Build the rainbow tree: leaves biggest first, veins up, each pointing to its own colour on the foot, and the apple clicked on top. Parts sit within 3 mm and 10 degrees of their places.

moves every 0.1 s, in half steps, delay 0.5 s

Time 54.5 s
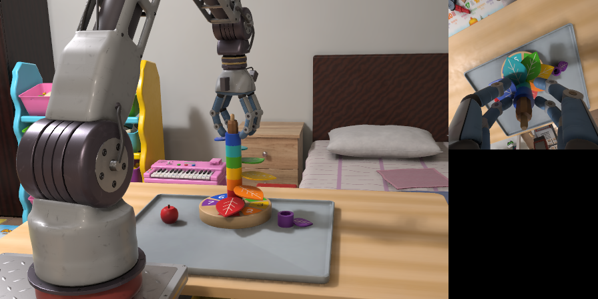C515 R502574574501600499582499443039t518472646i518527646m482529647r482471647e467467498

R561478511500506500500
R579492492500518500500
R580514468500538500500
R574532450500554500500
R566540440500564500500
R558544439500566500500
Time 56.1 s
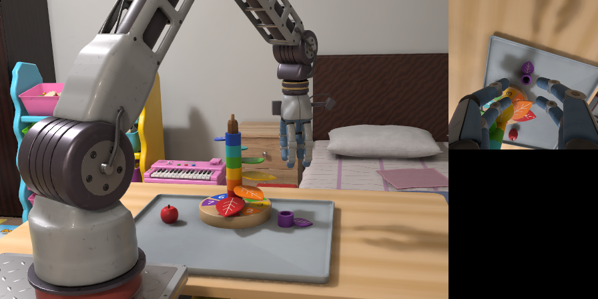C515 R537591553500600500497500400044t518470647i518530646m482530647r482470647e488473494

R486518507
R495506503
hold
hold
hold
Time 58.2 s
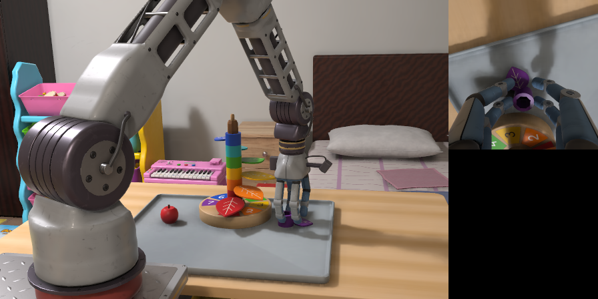C515 R533620551500600500458500409024t518480646i518520646m482524647r482476647e494484504

R500422500500480500500
R500408498500462500500
R502410498500446500500
R502420498498436500500
R500428498498430500500
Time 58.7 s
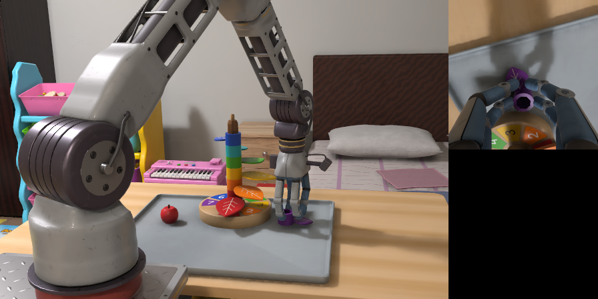C515 R533618551501600500458500409008t518487644i518511643m482523647r482476646e493483503

R500432498500430500500
R502434498500430500500
R502434498500430500500
R502434500498430500500
R500434498498430500500
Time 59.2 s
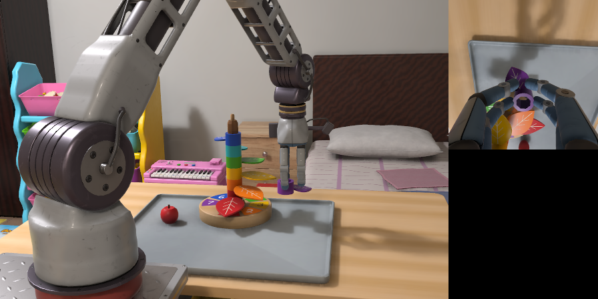C515 R533596550501600500498500400008t518486644i518511643m482523647r482476646e485471494

R500434500500430500500
R498434500500430500500
R495434503500430500500
R488436508498430500500
R481438512498430500500
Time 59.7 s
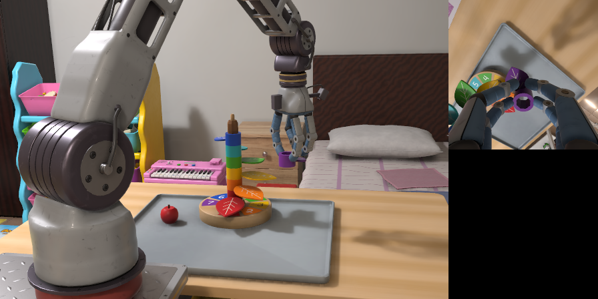C515 R534579550501600500555500417008t518486644i518511643m482523647r482476646e481466488

R472444518500430500500
R465450521500430500500
R458460526500430500500
R451470530500430500500
R446480533500430500500
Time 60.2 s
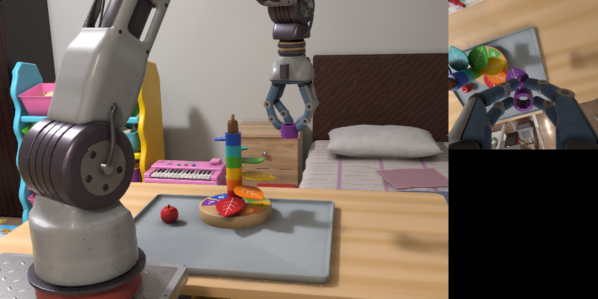C515 R532563551500600500593500464008t518486644i518511643m482523647r482476646e476462483

R445488535498430500500
R445494535498430500500
R443500535500430500500
R436506540500434500500
R429510544500438500500
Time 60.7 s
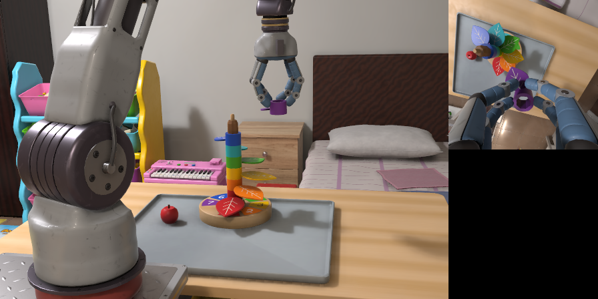C515 R522552557500600501597500524008t518486644i518511643m482523647r482476646e470459483

R431512545500452502500
R441512536500470502500
R460508524500486500500
R479504512
R493500505
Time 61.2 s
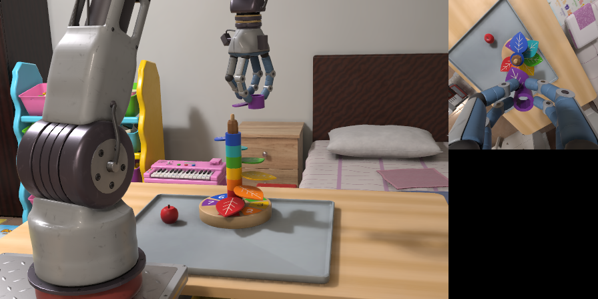C515 R507551566501600500567500574008t518486644i518511643m482523647r482476646e464460487

R500500502
hold
hold
hold
R500510500500502502500
